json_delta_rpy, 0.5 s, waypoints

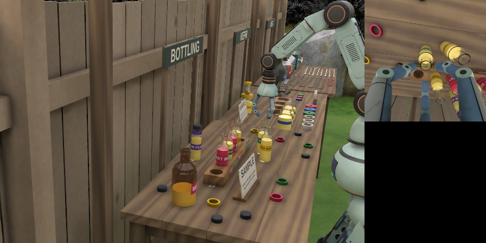R 417 -95 195, 0 0 -100, 38 92 0, 45, tips 0 -30 146, 27 15 146, -26 15 147. Base. Camera 153 1870 743, 31 -90 -30, -94 -34 4

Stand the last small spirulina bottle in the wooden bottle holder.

{"arm": {"position": {"x": -1.8, "y": 1.0, "z": -44.3}, "thumb": {"thumb_x": 0.0, "thumb_y": -0.8, "thumb_z": 0.0}, "index": {"index_x": 0.7, "index_y": 0.0, "index_z": -0.1}, "middle": {"middle_x": -0.4, "middle_y": 0.2, "middle_z": -0.4}}, "base": {"forward": -0.1, "left": 0.2, "turn_left": 0.0}}
